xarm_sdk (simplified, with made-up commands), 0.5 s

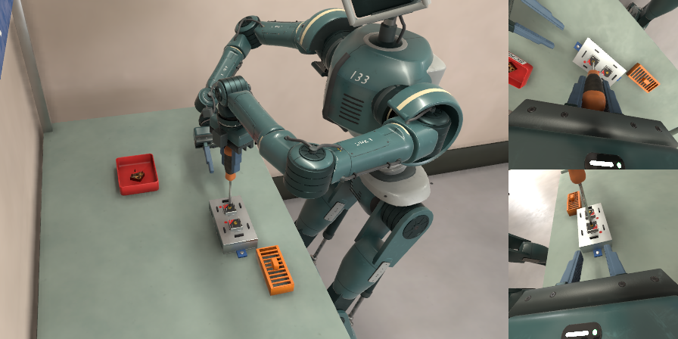R 393 -125 92, 6 86 -51, 100 -8 0, 40. L 404 -3 200, -1 -2 -100, -36 93 -1, 29. Base. Camera 726 953 1000, -29 -72 -63, -94 34 4
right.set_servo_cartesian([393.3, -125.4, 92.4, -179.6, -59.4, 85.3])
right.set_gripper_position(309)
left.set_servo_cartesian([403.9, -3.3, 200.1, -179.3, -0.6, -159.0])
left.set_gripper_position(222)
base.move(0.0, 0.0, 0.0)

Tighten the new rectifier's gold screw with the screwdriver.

right.set_servo_cartesian([399.0, -127.8, 112.6, -180.1, -61.0, 84.8])
right.set_gripper_position(467)
left.set_servo_cartesian([403.9, -3.3, 204.6, -179.3, -0.6, -152.8])
left.set_gripper_position(0)
base.move(-0.1, 0.2, 0.0)
